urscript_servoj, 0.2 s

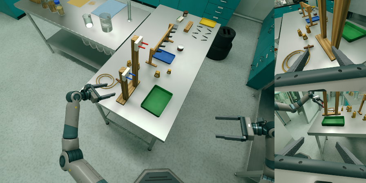R joints 10 48 20 124 -70 89 -18, 457 -295 140, 24 86 -46, 88 -39 -28, 128. L joints 48 49 -21 78 -84 73 -45, 754 375 113, 50 -69 -53, -80 -59 2, 91. Torso joints 607. Base. Camera 209 207 1007, 51 -3 -86, -4 -100 1
servoj([0.1698, 0.8335, 0.3546, 2.1586, -1.2139, 1.5477, -0.3127]) # right
rq_move(0) # right
servoj([0.8393, 0.8493, -0.3654, 1.3640, -1.4642, 1.2792, -0.7848]) # left
rq_move(74) # left
set_torso([0.607])
set_base([0.000, 0.000, 0.0000])

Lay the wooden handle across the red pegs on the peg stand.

servoj([0.1690, 0.8331, 0.3556, 2.1583, -1.2129, 1.5479, -0.3135]) # right
servoj([0.9636, 0.7492, -0.4640, 1.1982, -1.5987, 1.2482, -0.7698]) # left
set_base([0.000, 0.000, -0.0002])
